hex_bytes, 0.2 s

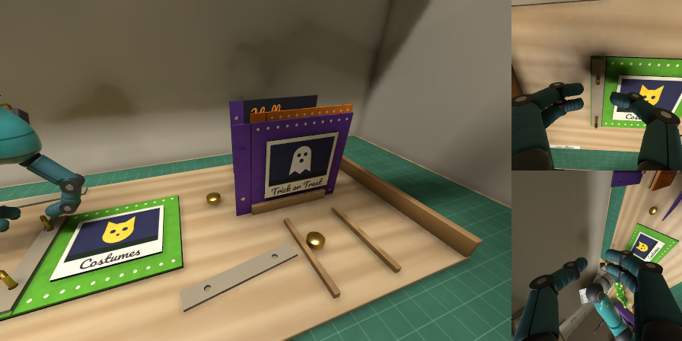R -64 -77 272, -58 68 46, 35 71 -61, 26, tips 0 -22 145, 12 21 146, -12 21 146. L -296 196 208, -2 100 -2, 95 2 32, 34, tips 0 26 130, 12 -25 130, -12 -25 130. Base. Head -19 30. Camera 246, 0 50 87, 100 0 0

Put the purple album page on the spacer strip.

800800800800800800CC18008008008008008008008008007D88B56A87388B7AC1BBC800800800800800800800800800800800800800800
